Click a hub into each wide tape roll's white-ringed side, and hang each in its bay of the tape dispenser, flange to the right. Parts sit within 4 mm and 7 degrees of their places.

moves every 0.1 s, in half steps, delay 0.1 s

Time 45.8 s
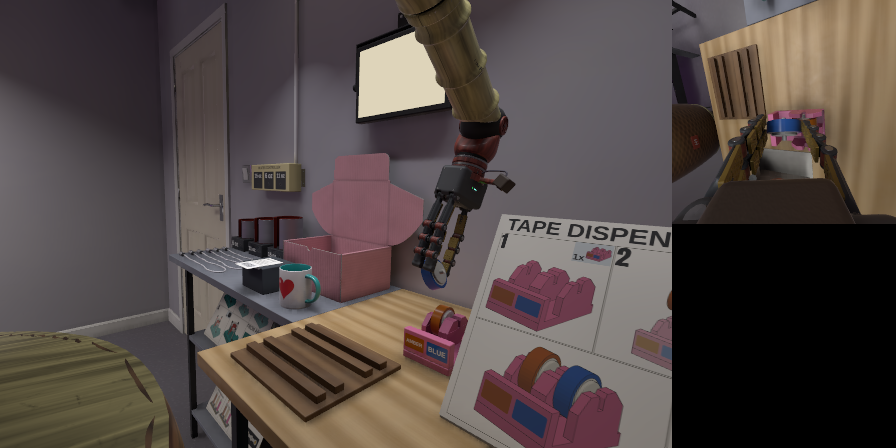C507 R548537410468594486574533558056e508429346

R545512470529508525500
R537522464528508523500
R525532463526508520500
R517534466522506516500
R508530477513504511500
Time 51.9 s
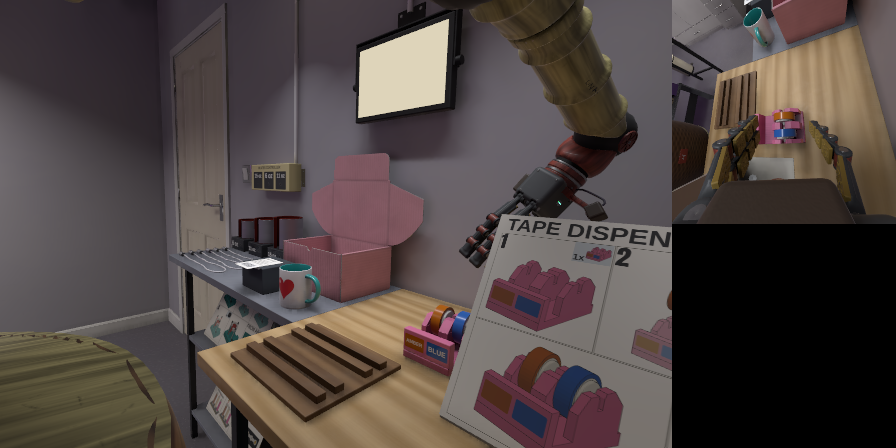C507 R570534407443580519570535562080e527444335

hold
hold
hold
hold
hold
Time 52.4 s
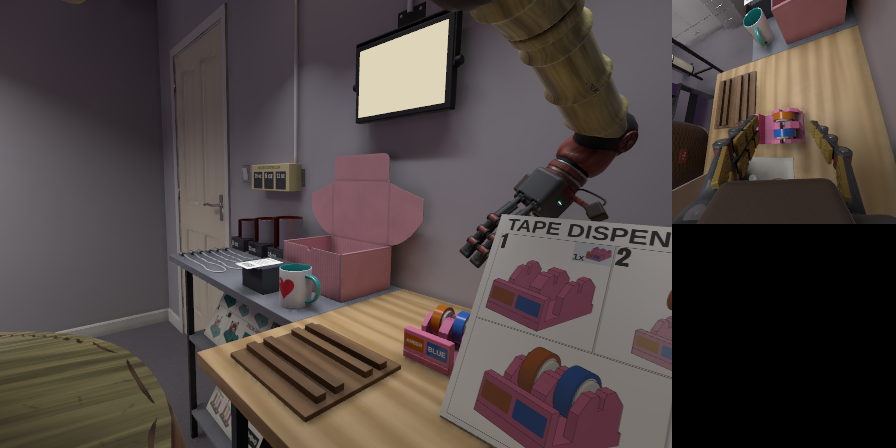C507 R570534407443580519570535562080e528444335

hold
hold
hold
hold
hold
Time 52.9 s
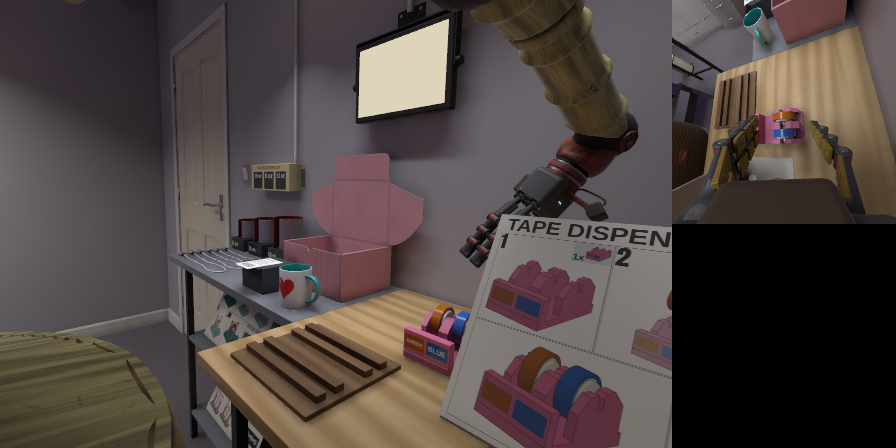C507 R570534407443580519570535562080e528444335

done
